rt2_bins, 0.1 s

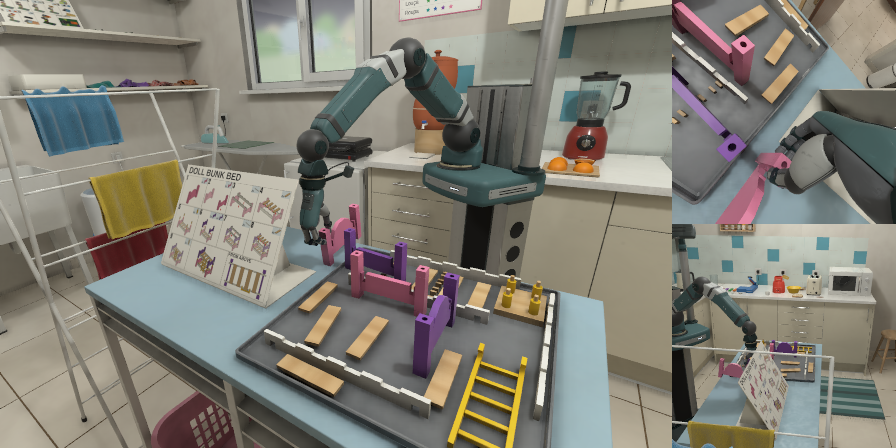R 590 133 97, -43 -32 -84, 71 46 -54, 19, tips 16 29 124, 20 63 125, 4 64 124. Base. Camera 850 930 462, -32 -87 -37, -93 36 -4

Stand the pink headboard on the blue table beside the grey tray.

0 128 128 128 128 128 128 207 128 125 128 128 130 128 128 130 128 128 128 128
